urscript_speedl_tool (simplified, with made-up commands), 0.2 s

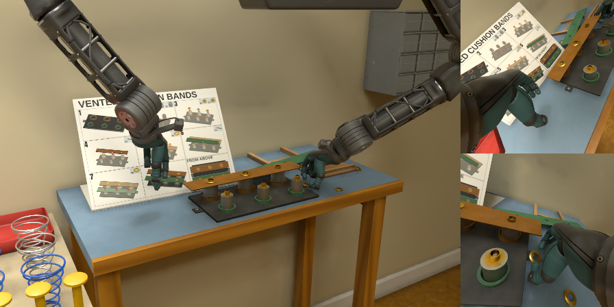R 227 494 1224, -30 95 3, -24 -10 97, 20, tips 17 22 106, 17 71 108, 6 43 74, -10 40 66. L -169 391 1001, 1 100 0, 0 0 -100, 51, tips 15 -14 125, 24 -80 125, 7 -80 125, -10 -40 66. Base. Camera 500, 0 31 95, 100 0 0

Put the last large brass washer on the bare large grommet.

right: speedl(in_tool([0.003, -0.003, 0.035, 0.00, 0.00, 0.00]), a=5)
right: rq_move(202)
right: set_thumb([0.000, 0.000, 0.000])
right: set_index([0.000, 0.000, 0.000])
right: set_middle([0.000, 0.000, 0.000])
right: set_ring([0.000, 0.000, 0.000])
left: speedl(in_tool([0.000, 0.000, 0.000, 0.00, 0.00, 0.00]), a=5)
left: rq_move(120)
left: set_thumb([0.000, 0.000, 0.000])
left: set_index([0.000, 0.000, 0.000])
left: set_middle([0.000, 0.000, 0.000])
left: set_ring([0.000, 0.000, 0.000])
set_base([0.000, 0.000, 0.00])
